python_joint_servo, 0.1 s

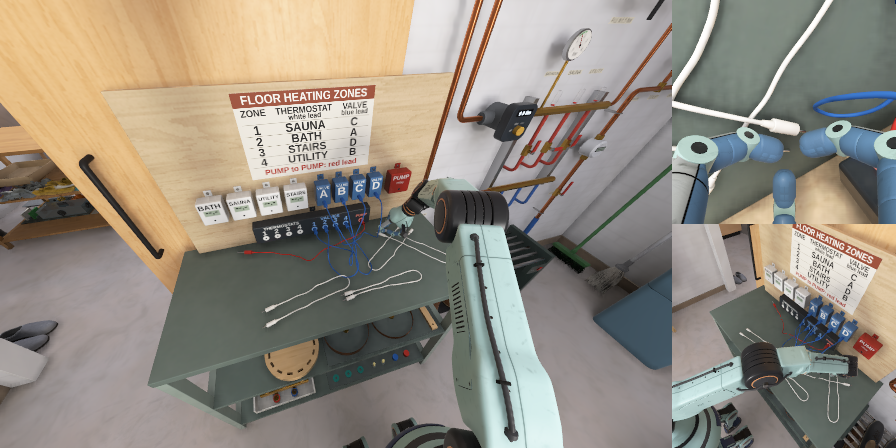R joints 26 55 60 35 52 -86, 654 -214 36, 33 29 -90, 69 58 44, 20, tips 0 -10 135, 19 11 133, -19 11 133. Torso joints 277. Base. Camera 53 186 685, 72 -21 -66, -28 -96 0
arm.servo_j([0.449, 0.962, 1.050, 0.611, 0.908, -1.496])
arm.gripper.move(0.020)
arm.move_thumb(0.000, -0.010, 0.135)
arm.move_index(0.019, 0.011, 0.133)
arm.move_middle(-0.019, 0.011, 0.133)
torso.move(0.277)
base.move(0.000, 0.000, 0.000)

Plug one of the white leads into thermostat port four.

arm.gripper.move(0.019)
arm.move_thumb(0.000, 0.010, 0.122)
